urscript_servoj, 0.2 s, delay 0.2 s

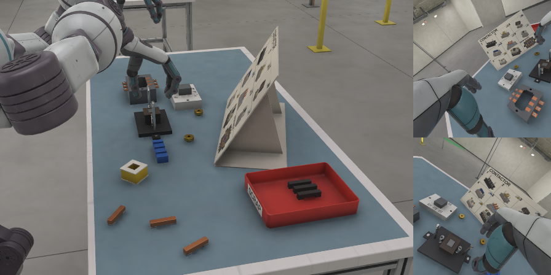R joints 141 14 -87 112 69 -82 80, 620 216 146, 0 0 -100, 93 37 0, 65, tips 22 15 153, 29 101 155, 5 101 154. L joints 24 71 63 115 84 -107 8, 465 627 240, 0 0 -100, -100 0 0, 119, tips 21 14 152, 30 -130 154, 6 -130 154. Torso joints 288. Base. Camera 949 -972 676, -13 86 -49, 99 15 0
servoj([2.4533, 0.2377, -1.5248, 1.9588, 1.2093, -1.4385, 1.3972]) # right
rq_move(116) # right
set_thumb([0.022, 0.015, 0.153]) # right
set_index([0.029, 0.101, 0.155]) # right
set_middle([0.005, 0.101, 0.154]) # right
servoj([0.4273, 1.2337, 1.1049, 2.0141, 1.4628, -1.8750, 0.1438]) # left
rq_move(0) # left
set_thumb([0.021, 0.014, 0.152]) # left
set_index([0.030, -0.130, 0.154]) # left
set_middle([0.006, -0.130, 0.154]) # left
set_torso([0.288])
set_base([0.000, 0.000, 0.0000])

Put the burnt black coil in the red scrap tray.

servoj([2.4478, 0.0958, -1.5332, 1.8941, 1.1837, -1.4603, 1.4719]) # right
rq_move(115) # right
servoj([0.4272, 1.2329, 1.1040, 2.0145, 1.4627, -1.8731, 0.1443]) # left
set_base([0.000, 0.000, -0.0003])
